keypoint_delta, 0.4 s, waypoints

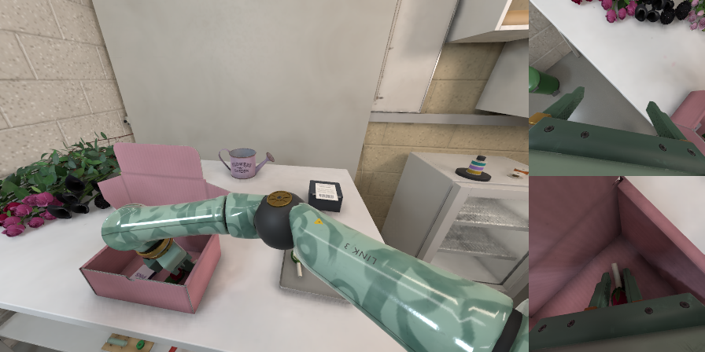R -201 440 350, 25 92 31, 77 0 -64, 23. L -618 274 214, -20 87 46, 91 0 41, 110. Base. Head -24 27. Camera 1359, 0 45 89, 100 0 0

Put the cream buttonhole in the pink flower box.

R514402491494500501503499498 L500500500 B500500500
